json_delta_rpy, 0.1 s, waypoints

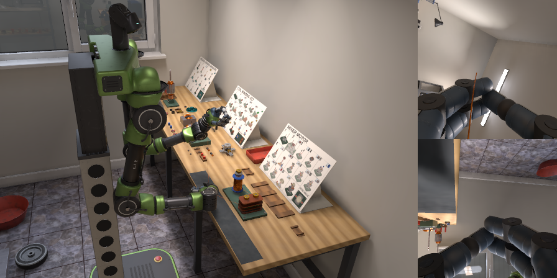R 331 -21 48, -23 86 -45, -95 -29 -8, 0, tips 0 -3 144, 12 6 147, -12 6 146. L 462 -35 431, 21 -90 38, 30 42 85, 0, tips 0 3 143, 12 -3 146, -12 -4 146. Base. Camera -110 -1357 1074, 31 83 -47, 94 -34 3

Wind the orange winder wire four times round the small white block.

{"right": {"position": {"x": -0.2, "y": -0.4, "z": 0.7}, "rotation": {"roll": -0.2, "pitch": -0.6, "yaw": 0.0}, "thumb": {"thumb_x": 0.0, "thumb_y": 0.4, "thumb_z": -0.3}, "index": {"index_x": 0.0, "index_y": -1.4, "index_z": -0.4}, "middle": {"middle_x": 0.0, "middle_y": -1.0, "middle_z": -0.5}}, "left": {"position": {"x": 4.3, "y": 2.1, "z": 3.0}, "rotation": {"roll": -0.5, "pitch": 1.2, "yaw": -0.5}, "thumb": {"thumb_x": 0.0, "thumb_y": 1.3, "thumb_z": 1.2}, "index": {"index_x": 0.0, "index_y": 0.0, "index_z": 0.2}, "middle": {"middle_x": 0.0, "middle_y": -0.1, "middle_z": 0.0}}, "base": {"forward": -0.4, "left": 0.1, "turn_left": 0.0}}
